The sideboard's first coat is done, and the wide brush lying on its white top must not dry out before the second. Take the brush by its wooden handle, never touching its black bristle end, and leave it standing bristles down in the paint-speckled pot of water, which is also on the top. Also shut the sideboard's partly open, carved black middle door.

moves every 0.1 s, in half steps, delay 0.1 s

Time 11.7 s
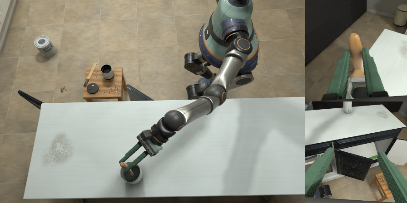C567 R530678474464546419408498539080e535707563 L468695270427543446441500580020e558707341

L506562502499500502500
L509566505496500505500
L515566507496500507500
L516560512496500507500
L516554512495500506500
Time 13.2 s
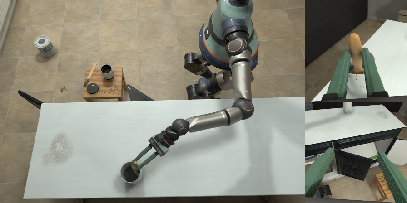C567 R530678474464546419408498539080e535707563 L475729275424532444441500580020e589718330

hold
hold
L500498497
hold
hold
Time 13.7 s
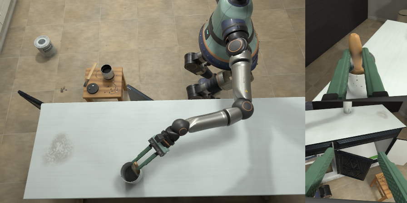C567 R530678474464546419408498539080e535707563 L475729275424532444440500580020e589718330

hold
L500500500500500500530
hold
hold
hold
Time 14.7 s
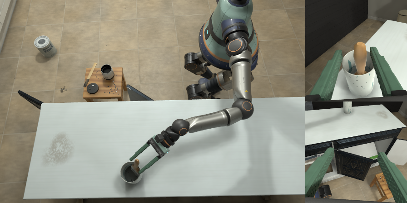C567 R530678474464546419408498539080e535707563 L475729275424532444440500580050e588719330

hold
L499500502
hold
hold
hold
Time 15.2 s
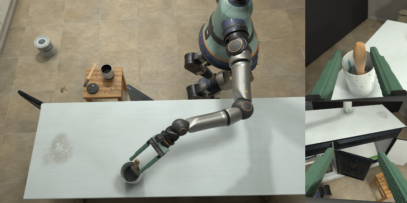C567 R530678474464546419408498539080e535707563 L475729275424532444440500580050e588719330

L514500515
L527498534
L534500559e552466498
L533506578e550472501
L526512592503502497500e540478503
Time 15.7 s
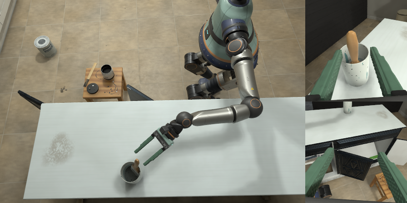C567 R530678474464546419408498539080e535707563 L481729285424532444441500580050e596714330

L519518601504504495500
L512522603507506495500
L506526603508506494496
L503530603507506492500
L499534605505506494492
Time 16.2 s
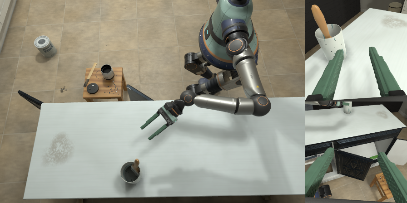C567 R530678474464546419408498539080e535707563 L485735313423538449444499583046e602710330

L496538602507506495500
L495540601507506495491
L492544601507504495500
L490546597505504494491
L488550596505506494500
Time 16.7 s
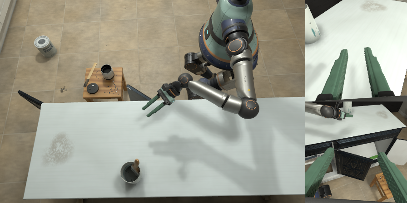C567 R530678474464546419408498539080e535707563 L484745341423544455448496585025e593716330

L490550591505504494490
L487554592505504494500
L485556590507504495495
L487554582507504495500
L487550570504504495500e448536526
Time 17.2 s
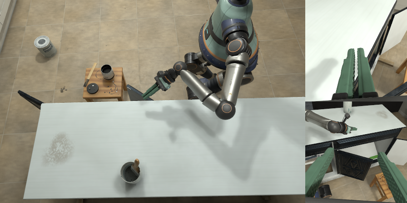C567 R530678474464546419408498539080e535707563 L481760366423551460451494587004e575731334

L485552569504504495495e443504523
L486552568505504497500e438478523
L485556566505504497500e437476527
L484564571507506495500e435482536
L483572572505506494500e433494547
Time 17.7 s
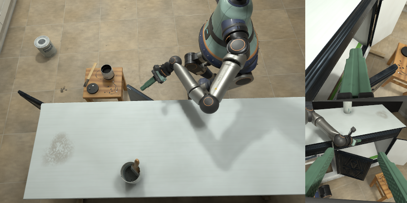C567 R530678474464546419408498539080e535707563 L477774385424555466454492589000e558732342

L481578574507506492500e436502553
L481578571508506494500e444506552
L481582565508506494500e451512553
L480586562507506492500e457520556
L480588557507506492500e466526555
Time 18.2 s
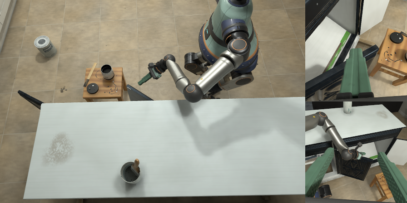C567 R530678474464546419408498539080e535707563 L472796404426561473458489590000e541733356

L481590550509506492500e472526550
L484580537508506494500e480522541
L488568524505506497500e486518535
L490554512504504498500e487510531
L492538503e490502521
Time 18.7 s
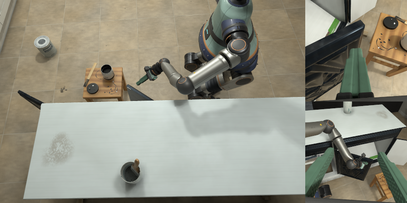C567 R530678474464546419408498539080e535707563 L467818415428566480462486591000e534740370

L496520502
hold
hold
hold
L489500485500494500500
L478500473499488502500
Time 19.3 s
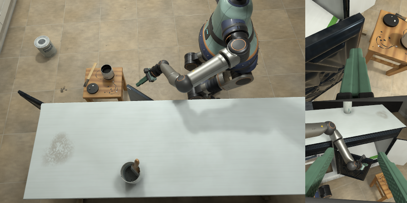C567 R530678474464546419408498539080e535707563 L466822415428567481462485591000e533740372

L475500468499484504500
L473498461499482504500
L471498451498480506500
L469500444498478506500
L465500433498472506500e495504515
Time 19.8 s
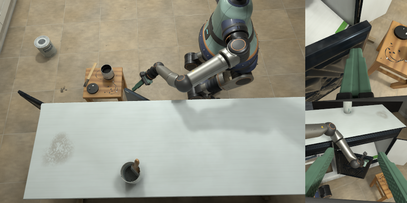C567 R530678474464546419408498539080e535707563 L459822405429564469449485585000e533742374

L465500422496470507500e493504518
L467498419493468508500e494508522
L473500424495470506500e492502525
L480498435496474505500e492500525
L486498443496478505500
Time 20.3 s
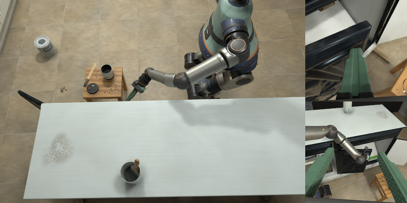C567 R530678474464546419408498539080e535707563 L450822385437558448429484568000e531743379

L491500452496482505500
L494500458497486503500
L496500465497488503500
L499500467497488503500
L498500475499490502500
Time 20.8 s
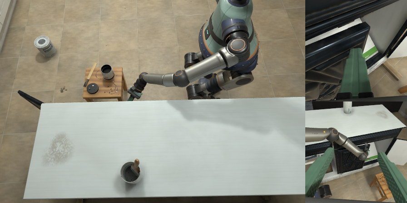C567 R530678474464546419408498539080e535707563 L447822371445554436419483556000e531746383

L498500477497492500500
hold
L501500490500498500500
hold
hold
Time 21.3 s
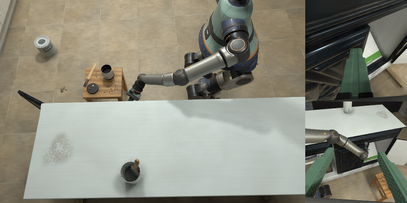C567 R530678474464546419408498539080e535707563 L447822368448553433416483552000e531747385

L501498508499498502510
L499496528497498500540
L498488557500500500540
L499478568500500500540
L499472565500500500540
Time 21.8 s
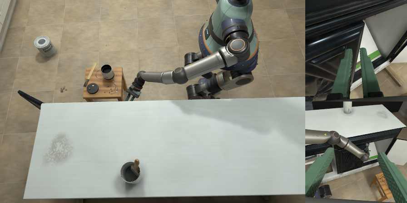C567 R530678474464546419408498539080e535707563 L447821374449553432416483551017e530747389

L498472557500500500540
L499474541500500500540
L499480528500500500535
L498490514
L499496504
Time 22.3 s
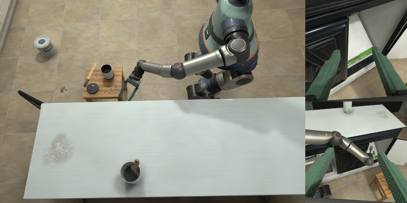C567 R530678474464546419408498539080e535707563 L447814387449553432416483551062e528744393

hold
hold
hold
hold
hold
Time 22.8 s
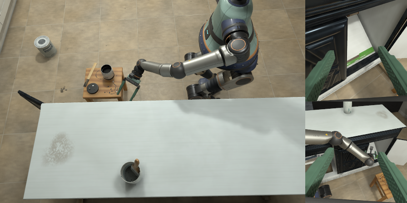C567 R530678474464546419408498539080e535707563 L447813388449553432416483551079e527744394

hold
hold
hold
hold
hold
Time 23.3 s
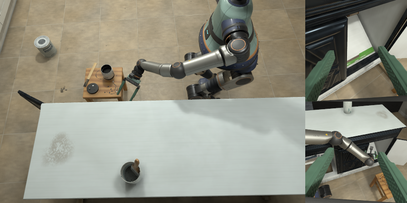C567 R530678474464546419408498539080e535707563 L447813388449553432416483551079e527744394

done
